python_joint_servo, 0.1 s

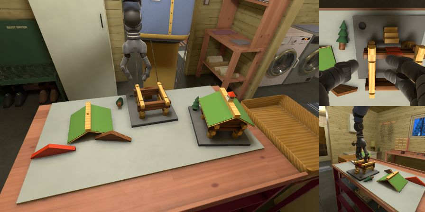R joints 106 36 -112 134 -71 -9 83, 581 -117 191, 16 5 -99, -21 98 2, 48, tips 0 -36 177, 15 34 178, -15 35 179. Torso joints 816. Base. Camera 1296 -7 617, -76 1 -65, -2 100 5
arm.servo_j([1.842, 0.629, -1.950, 2.335, -1.231, -0.161, 1.447])
arm.gripper.move(0.048)
arm.move_thumb(0.000, -0.036, 0.177)
arm.move_index(0.015, 0.034, 0.178)
arm.move_middle(-0.015, 0.035, 0.179)
torso.move(0.816)
base.move(0.000, 0.000, 0.000)

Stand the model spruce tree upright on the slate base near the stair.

arm.servo_j([1.843, 0.730, -1.998, 2.411, -1.227, -0.286, 1.444])
